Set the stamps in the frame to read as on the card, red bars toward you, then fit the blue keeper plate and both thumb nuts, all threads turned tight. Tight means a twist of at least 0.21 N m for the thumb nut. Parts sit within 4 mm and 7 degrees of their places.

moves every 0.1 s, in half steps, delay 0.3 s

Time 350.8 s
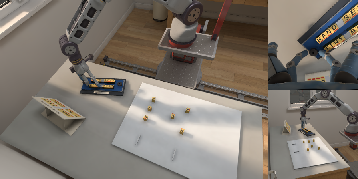C554 R417675397500600500576500435126t519401631i518603628m482525647r482476647e487559431

R486502502500420498500
R492502499500454500500
hold
hold
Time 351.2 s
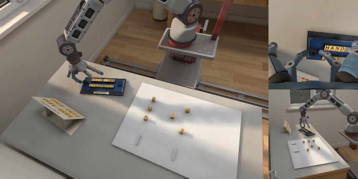C554 R414676399500600501600500508126t519401631i518603628m482525647r482476647e485561431

hold
Rm500492500r500509500
Rm500491500
Rm500490500r500509500
Rm500490499r500510499
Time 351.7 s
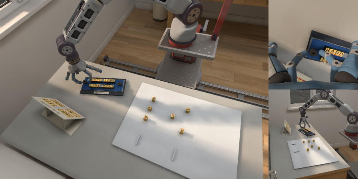C554 R413676398500600501598500521126t519401631i518603628m482524647r482476647e485562431

Rm500489499r500510499
Rm500488498r500511498
Rr500511498
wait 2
R504502501500530500500
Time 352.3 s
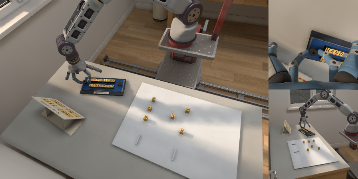C554 R413675398500600500598500521126t519401631i518603628m482520649r482481649e485562431

R510502500500562500500
R516504498500592500500
R517504495500610500500
R517502491502620500500
R516502487502622500500
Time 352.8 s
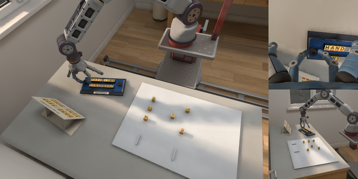C554 R414675399500600500600500492126t519401631i518603628m482520649r482481649e486561431

R511502482500624502500
R509502480500624502500
R505502479500622500500
R499502480500622500500
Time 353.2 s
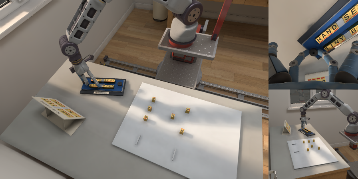C554 R418676397500600500559500419126t519401631i518603628m482520649r482481649e487560430

R495502481500622500500
R491502483500622500500
R487502484500622500500
R484502486500622500500
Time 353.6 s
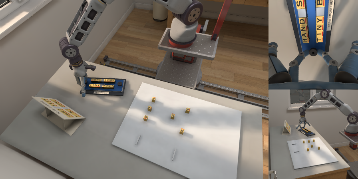C554 R418676392500600500464500407126t519401631i518603628m482519649r482481650e488560428

R482502491500622502500
R481502495500622502500
R480502499500622502500
R480502503500622502500
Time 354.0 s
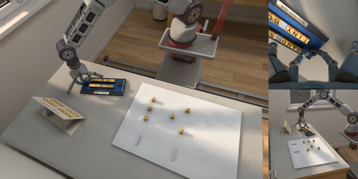C554 R415676389500600500405500469126t519401631i518603628m482518649r482480650e486563427

R481502507500622502500
R483502511500622502500
R486502516500622502500
R491502518500622502500
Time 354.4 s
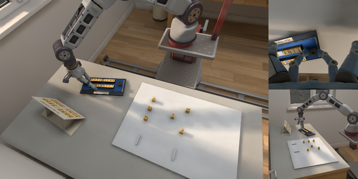C554 R412676390500600500415500553126t519401631i518603628m482518649r482480650e484566427

R495502519500622502500
R499500518500622502500
R503500520500622502500
R507502517500620502500
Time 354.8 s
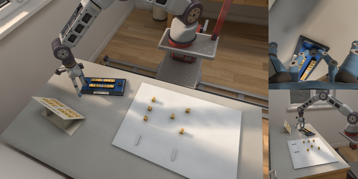C554 R410676393500600500477500597126t519401631i518603628m482518649r482481650e483566428

R508502515500604500500
R508502511502580500500
R505502505502546500500
hold
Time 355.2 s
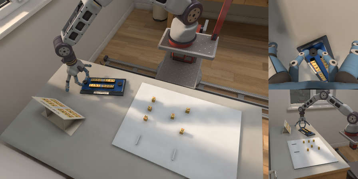C554 R410676397499600500559501581126t519401631i518603628m482519649r482481650e483564430

hold
hold
Rm500506500r500494500
Rm500509500r500491500
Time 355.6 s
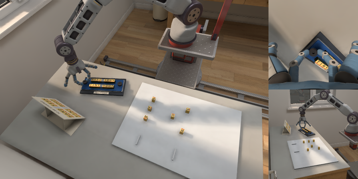C554 R411676398500600500579500561126t519401631i518603628m482519649r482481650e484563431

Rm500511500r500489500
Rm500505499r500494499
Rm500499498r500501498
hold
Rr500503498
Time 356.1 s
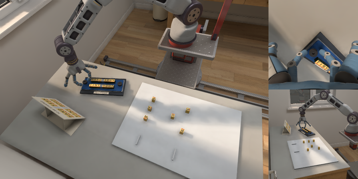C554 R411676398500600500579500561126t519401631i518603628m482527649r482472650e484564431

Rm500499499
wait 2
R495498497500474500500
R493498493500444500500
R492498487500414500500
R492498485498396500500
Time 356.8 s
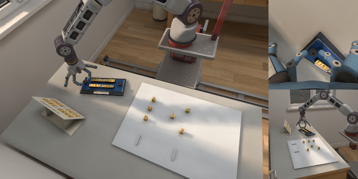C554 R411676397500600500575500566126t519401631i518603628m482525647r482476647e484564431

R493498483498386498500
R497498482500384498500
R501498482500384500500
R506500483500386500500
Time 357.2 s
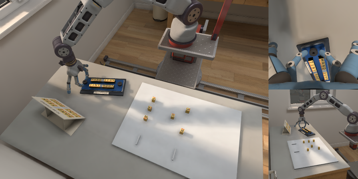C554 R410676395500600500525500597126t519401631i518603628m482525647r482475647e483565430

R510500484498386498500
R512500484500384498500
R515498490500384500500
R517500491500384500500
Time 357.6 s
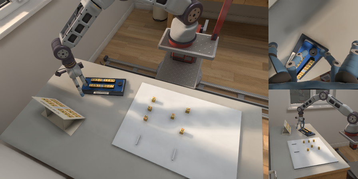C554 R410675391500600500445500583126t519401631i518603628m482525647r482475647e483566428

R518498497498384498500
R518500499500384498500
R519500503500386498500
R517500506500386498500
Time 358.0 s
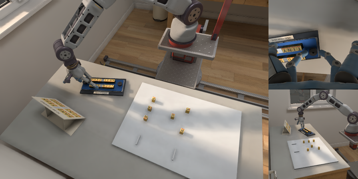C554 R414675389500600500400500504126t519401631i518603628m482525647r482475647e485564427

R516500510500384498500
R512500514500384498500
R511502517500384498500
R505500517498384498500
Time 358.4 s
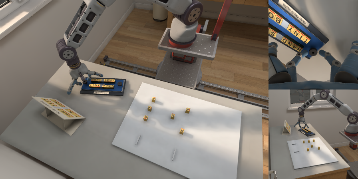C554 R417675390500600500430500428126t519401631i518603628m482525647r482475647e487561427

R503500518500384498500
R499500518500386500500
R494500517500386500500
R491500518500384500500
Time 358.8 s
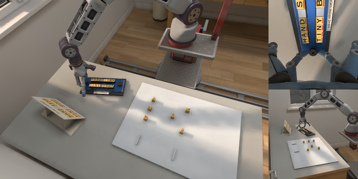C554 R419675393501600500496500400126t519401631i518603628m482525647r482475647e488560428

R488502514500384498500
R485502510500388498500
R487504506500404500500
R489502506500426500500
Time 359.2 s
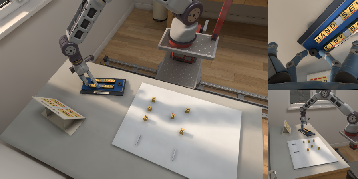C554 R417675397500600500572500430126t519401631i518603628m482525647r482475647e487559430

R494502503500458500500
hold
hold
hold
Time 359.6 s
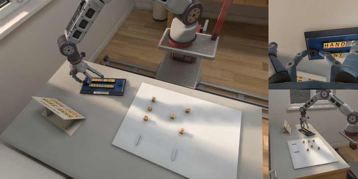C554 R415676398500600501599500486126t519401631i518603628m482525647r482475647e486561431

Rm500492500r500508500
Rm500491501r500509501
Rm500491500r500509500
Rm500490499r500510499
Rm500488498r500511499
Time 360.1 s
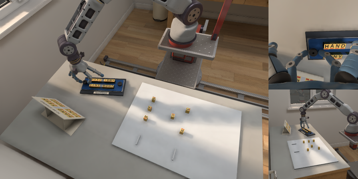C554 R415676398500600500599500488126t519401631i518603628m482520647r482480647e486561431

hold
Rr500511498
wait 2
R504502499500526500500
R510502499500556500500
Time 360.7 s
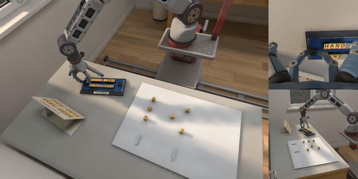C554 R415676398500600500599500488126t519401631i518603628m482519649r482481649e486561431

R513504494500586500500
R515504490500604500500
R512502486502614500500
R512502484502616500500
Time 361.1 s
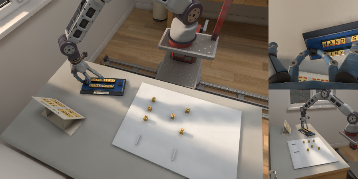C554 R416676398500600500593500463126t519401631i518603628m482519649r482481649e486560431

R507504483500616500500
R503502481500616500500
R499502480500618500500
R495504481500618500500
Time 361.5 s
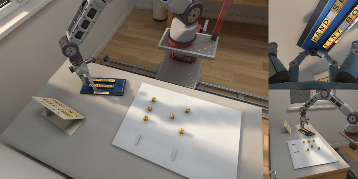C554 R419676395500600500527500404126t519401631i518603628m482519649r482481649e488559429

R491504481500616502500
R489502483500616500500
R486502486500616500500
R482504491500616500500
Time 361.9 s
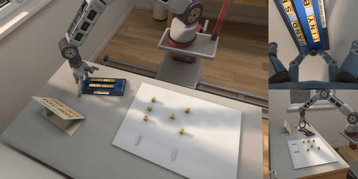C554 R418676392500600500455500411126t519401631i518603628m482518649r482481649e487561428

R481504493500616502500
R481502497500618502500
R482502501500616502500
R481504505500616502500
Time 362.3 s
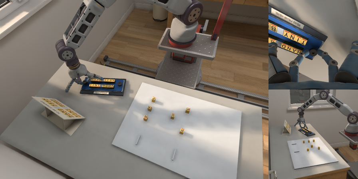C554 R415676389500600500401500483126t519401631i518603628m482518649r482481650e486564427

R483502509500616502500
R486502512500616502500
R488502516500616502500
R491504518500616502500
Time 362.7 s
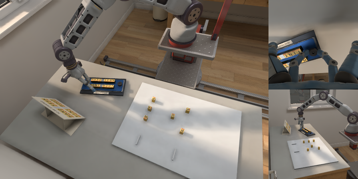C554 R411676390500600500422500562126t519401631i518603628m482518649r482481650e484566427

R494504517500616502500
R501502518500616502500
R505502517500616502500
R506502515500612502500
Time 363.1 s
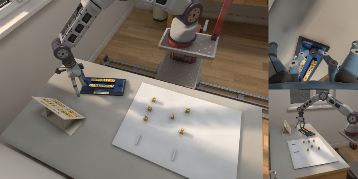C554 R409676393500600500484500599126t519401631i518603628m482518649r482481650e483566428

R508502513500596502500
R507502509500574500500
R505502505500542500500
hold
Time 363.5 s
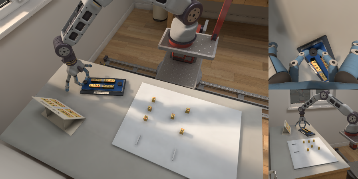C554 R410676397500600500560500580126t519401631i518603628m482519649r482481649e483565430

R500502500
hold
Rm500505500r500495500
Rm500508500r500492500
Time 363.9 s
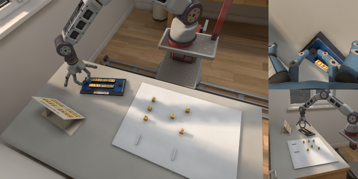C554 R411676398500600500579500561126t519401631i518603628m482519649r482481649e484563431

Rm500510500r500490500
Rm500505500r500494500
Rm500500498r500500498
Rr500503498
Rm500498498
Rr500501499
